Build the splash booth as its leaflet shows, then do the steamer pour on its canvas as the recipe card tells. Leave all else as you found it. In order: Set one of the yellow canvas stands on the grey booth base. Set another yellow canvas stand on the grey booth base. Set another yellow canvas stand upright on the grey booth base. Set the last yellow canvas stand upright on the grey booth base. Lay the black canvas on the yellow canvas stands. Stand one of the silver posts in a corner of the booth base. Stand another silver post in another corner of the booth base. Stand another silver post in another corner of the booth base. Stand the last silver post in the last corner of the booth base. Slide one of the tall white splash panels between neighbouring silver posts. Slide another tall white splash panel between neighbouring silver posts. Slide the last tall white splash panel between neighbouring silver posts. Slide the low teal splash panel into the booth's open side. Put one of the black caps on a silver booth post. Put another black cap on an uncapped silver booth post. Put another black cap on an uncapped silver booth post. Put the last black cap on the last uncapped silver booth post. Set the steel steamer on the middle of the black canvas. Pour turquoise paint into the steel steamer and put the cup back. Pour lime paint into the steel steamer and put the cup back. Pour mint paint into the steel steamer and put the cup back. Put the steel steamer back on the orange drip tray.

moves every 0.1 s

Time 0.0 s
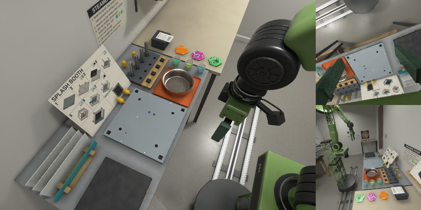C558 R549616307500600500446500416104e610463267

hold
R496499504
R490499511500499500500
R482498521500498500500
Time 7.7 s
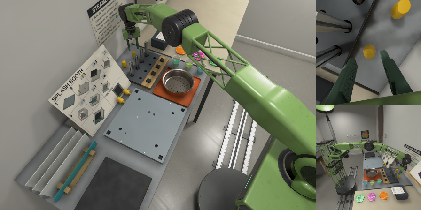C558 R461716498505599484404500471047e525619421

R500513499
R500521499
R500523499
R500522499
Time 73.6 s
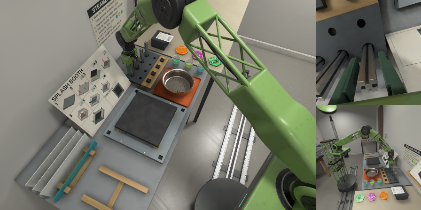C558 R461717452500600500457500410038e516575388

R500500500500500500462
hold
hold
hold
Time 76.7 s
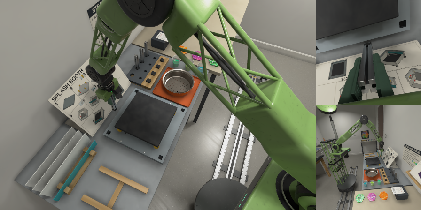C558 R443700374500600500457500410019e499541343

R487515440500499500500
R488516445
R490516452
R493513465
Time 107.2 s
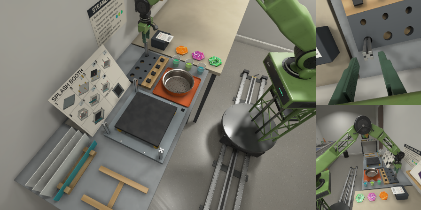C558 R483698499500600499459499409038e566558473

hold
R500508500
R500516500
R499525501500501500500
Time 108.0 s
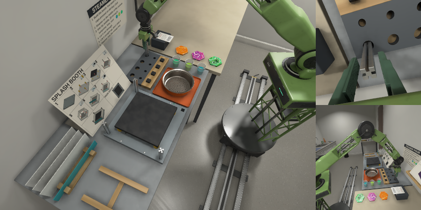C558 R483713499500600500457500410038e560567475

R500514500
R500508500
R500503500
hold
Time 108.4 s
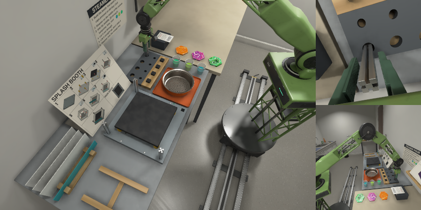C558 R483717499500600500457500410038e559570475

R500500500500501500462
hold
hold
hold
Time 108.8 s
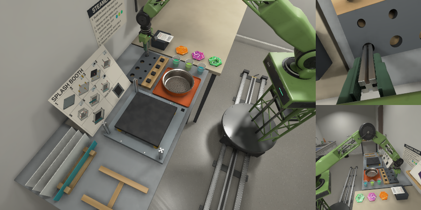C558 R483717499500600500457500410020e559570475

hold
hold
hold
hold
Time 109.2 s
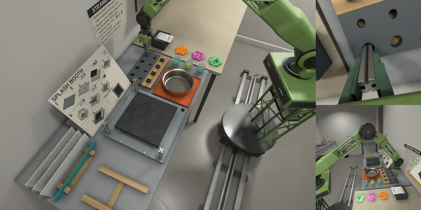C558 R483717499500600500457500410019e559570475

R500490500
R500479500
R500467500
R500461498
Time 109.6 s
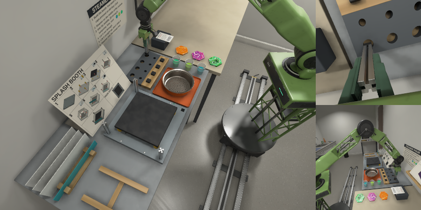C558 R483707499500600500457500410019e562565475

R504453488
R509452476
R514467459
R518485446
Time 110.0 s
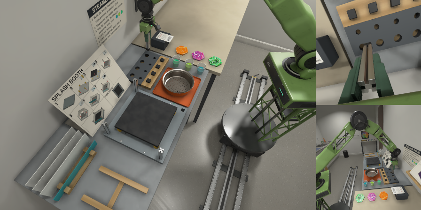C558 R487691489499600500457499410019e570551466

R520496439
R522498438
R523499439
R523500439
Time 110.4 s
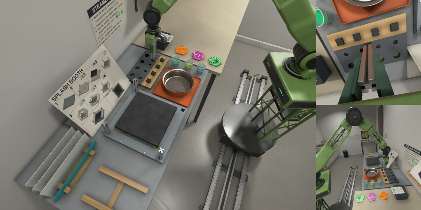C558 R495690463499600500457500410019e573542451

R525500439
R526500439
R526499440
R527500441
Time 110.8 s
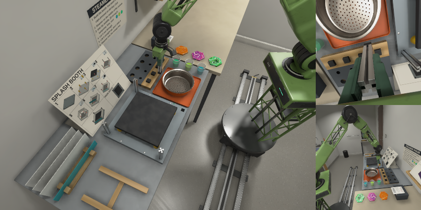C558 R506690437499600500457500410019e578536434

R529501442
R531503443
R533508444
R533513446
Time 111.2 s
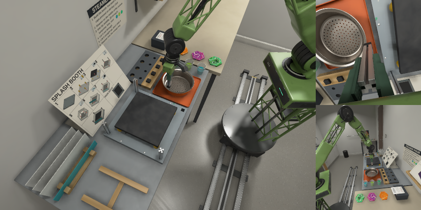C558 R521693409499600500457500410019e582532418

R535519450500499500500
R536524454
R533528460
R529527467
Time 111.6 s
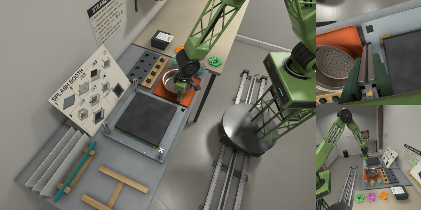C558 R535704390499600500457500410019e583534403

R522522477
R515515486
R507507493
hold
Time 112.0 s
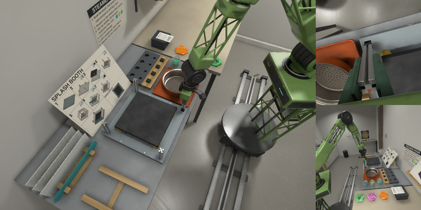C558 R540709385499600500457500410019e581538396

hold
hold
R500504500
R501508500
R500510500
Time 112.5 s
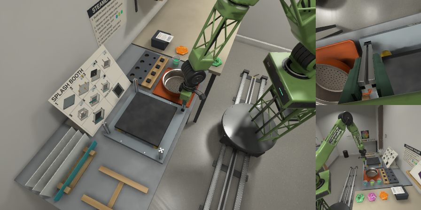C558 R540710385499600500457500410019e580539396

R500508500
R500509501
R500511500
R500512500
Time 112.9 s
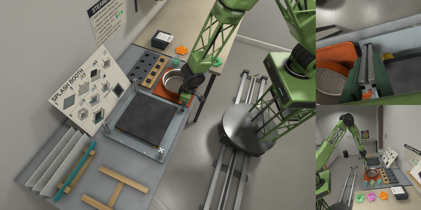C558 R540714385499600500457500410019e577542395

R500511500
R500506500
R500502500
hold
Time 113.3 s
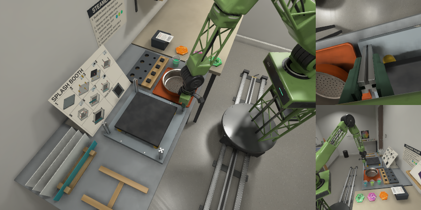C558 R540718385499600500457500410019e575545395

hold
R500500500
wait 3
R500500500500500500515
hold
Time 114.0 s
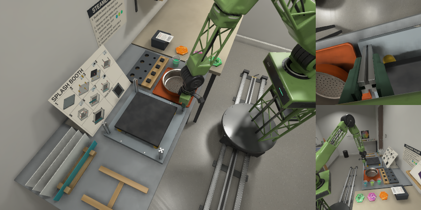C558 R540718385499600500457500410022e575545395

hold
hold
hold
hold
R500492500
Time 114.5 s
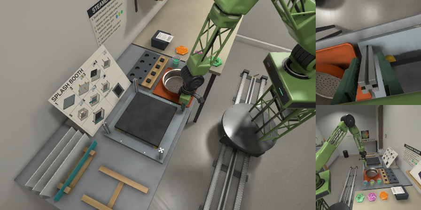C558 R540718385499600500457500410034e575545395

R500483500
R501471500
R500463500
R498455499500501500500
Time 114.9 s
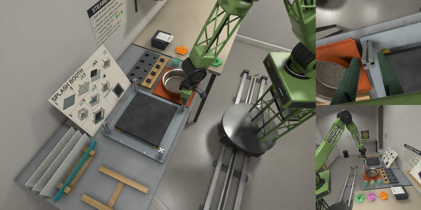C558 R540704385499600500457500410034e582536397

R492455498500504500500
R474470491500512499500
R455487485500520499500
R443498481500524500500
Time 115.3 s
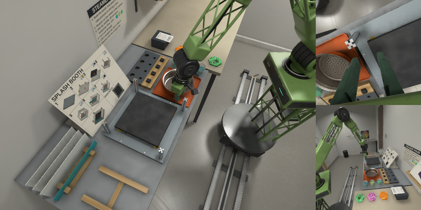C558 R527693381500600500439500421034e588531398

R443500481500525500514
R443502481500525500500
R442506481500525500500
R443509481500525501500
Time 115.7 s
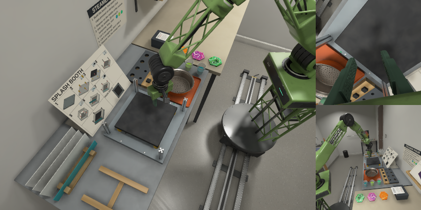C558 R502694373501600500414501448048e577542394

R445511482500524501500
R451513484500522501500
R459513487500518501500
R470510490500513501500
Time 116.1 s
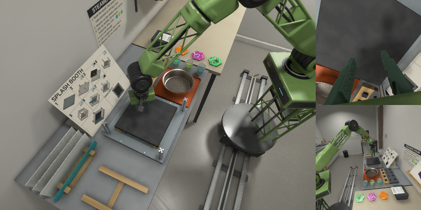C558 R485698367501600501404501473048e566557391

R480508493500509501500
R490504496
hold
hold
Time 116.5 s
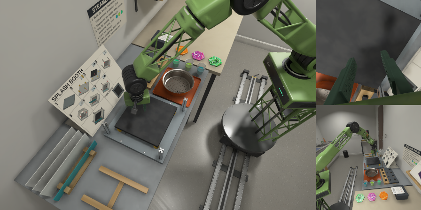C558 R479701365500600501402500481048e563562390

hold
R500501500 B501502500
B504508498
B508518496
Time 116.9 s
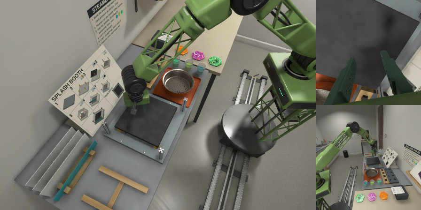C558 R478700364500600500402500482048e562561389

B513527494
B518536493
B520544491
B523550490
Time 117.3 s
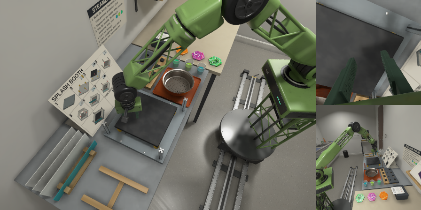C558 R470701355500600500401500483048e555561378

B525555489
R499501501 B526560488
B527562487
B527564487
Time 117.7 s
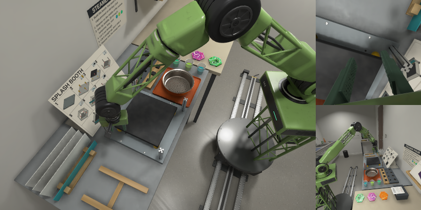C558 R455701337500600500401500487048e542561358

B526564487
B525562488
B523558489
B521554489
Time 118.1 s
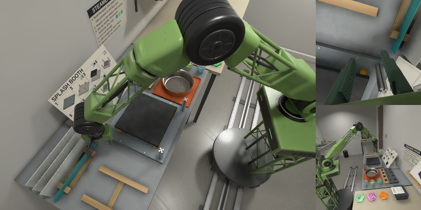C558 R441701320500600501400500491048e528562338

B518548490
B514541492
B511533494
B509524495
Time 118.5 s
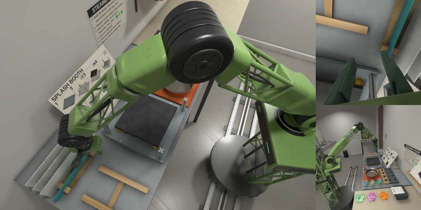C558 R433701310500600501400500493048e519561324

B505514497
hold
hold
hold
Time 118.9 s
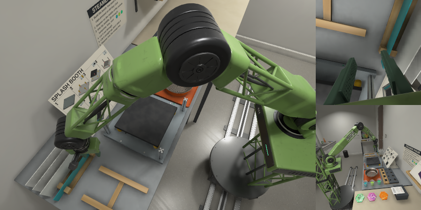C558 R432701308500600501400500493048e518561322

hold
hold
hold
R493501499500503500500
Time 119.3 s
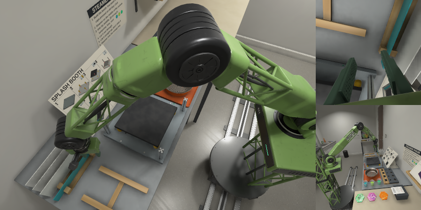C558 R431701308500600501400500494048e518561322

R485502498500506500507
R474504496500511500500
R466505495500515500500
R457506494500518501500
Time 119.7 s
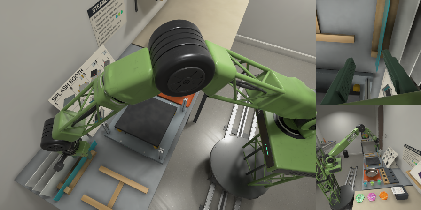C558 R419702307500600501401500512055e513569321

R453507494500520501500
R455507494500519501500
R462506495499516501500
R473504496499512501500
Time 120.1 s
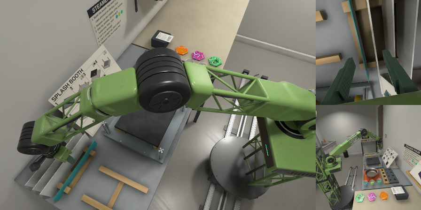C558 R402704304500600500407500537055e504586320

R482502498500508500500
R491501498
R497500499500501501500
R500500500
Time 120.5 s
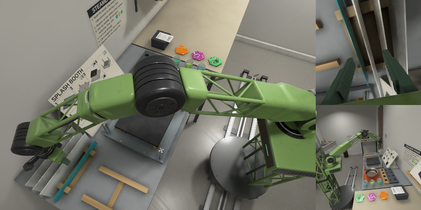C558 R398705304500600500409500542055e501592320

hold
hold
hold
R500505500500500500482
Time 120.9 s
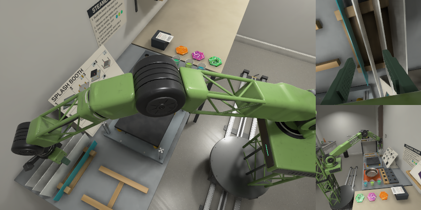C558 R398705304499600500409499542055e502592320

R499512499500500500463
R499515498
R499516498
R499520499
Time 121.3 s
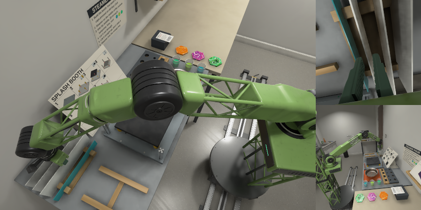C558 R398712303499600500409499542018e500595320

R500524500
R500524500
R500519500
R500511500
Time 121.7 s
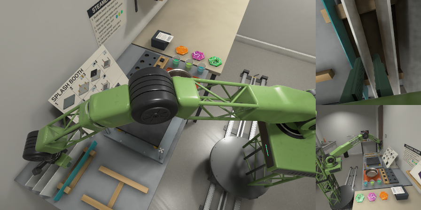C558 R398721303500600500409500542018e498601319

hold
hold
R500500500500499500482
hold
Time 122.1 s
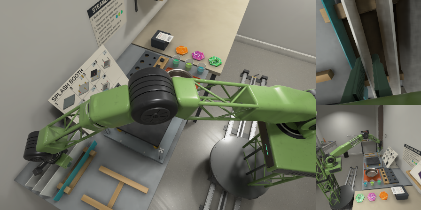C558 R398721303499600500409499541011e498602319

R500500500500500500500
hold
hold
hold
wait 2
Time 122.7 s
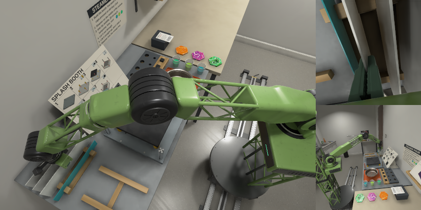C558 R398721303500600500409500541002e498602319

R500491500
R500481500
R500469500
R500461500
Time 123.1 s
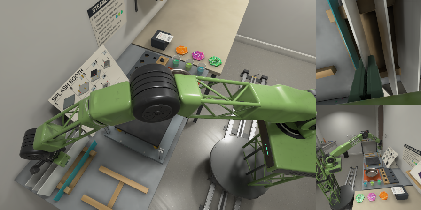C558 R398714303499600500409499541002e499597320

R500450501
R502443503
R509444514
R518452527
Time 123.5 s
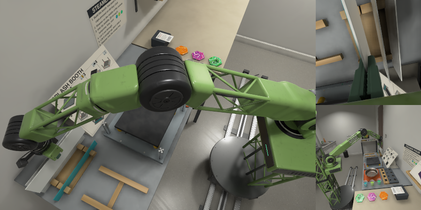C558 R399692306499600500409499541002e505583322

R527469540
R533485548501501499500
R536496552
R536498553501500499500
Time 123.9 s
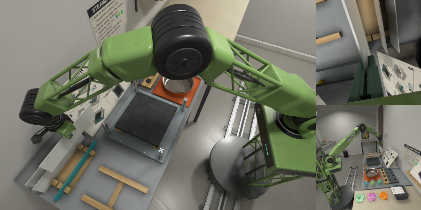C558 R413683325499600501409499542002e514565333

R536498553501500499500
R536499552
R537499553501500499500
R536499553
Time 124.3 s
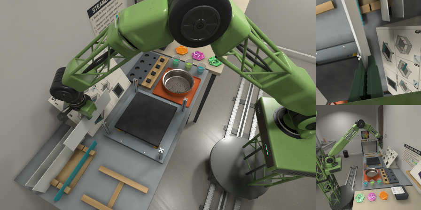C558 R428683347500600502409499542002e522552346

R536500552501500499500
R536500552501501499500
R535499551
R533499548
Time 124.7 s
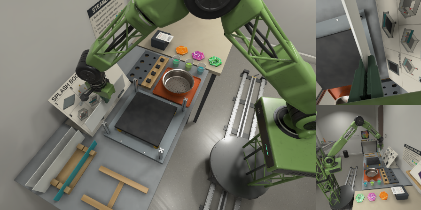C558 R444683369501600502410499543002e530544359

R527500540501500499500
R520501530
R511505517
R506507508
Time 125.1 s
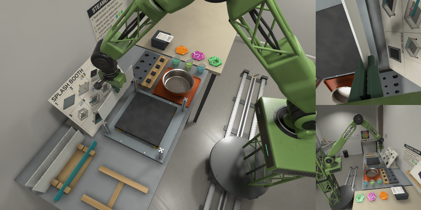C558 R453684382501600503410500543002e534540366

R502506503
R500502501
hold
hold
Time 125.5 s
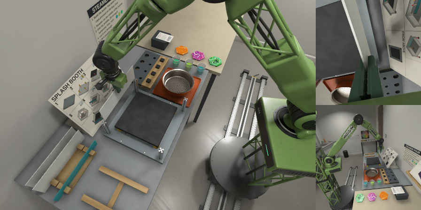C558 R454686383501600503410500543002e534541367

R499503499
R499506498
R499506498
R499505498
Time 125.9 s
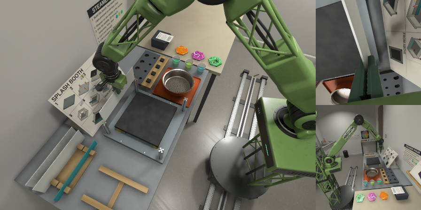C558 R453687383501600503410500543002e533542367

R499503498
R499503498
R500503499499500501500
R500504500498500501500
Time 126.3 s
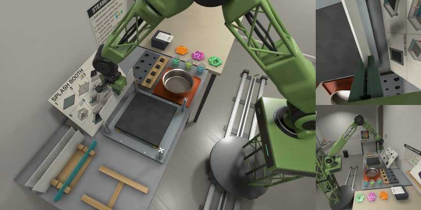C558 R453689382501600503410500543002e532543367

R501504502498500501500
R501503503498500501500
hold
hold
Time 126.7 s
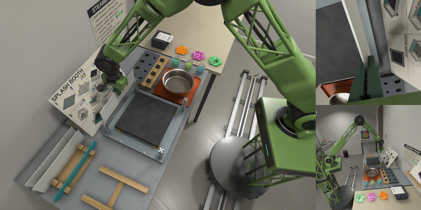C558 R453690383500600500410500543002e532543368

hold
R500508500
R500517500
R500527500
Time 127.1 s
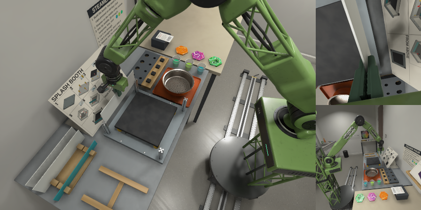C558 R453694383500600500410500543002e530545369

R500531500
R500534500
R500534500
R501530500
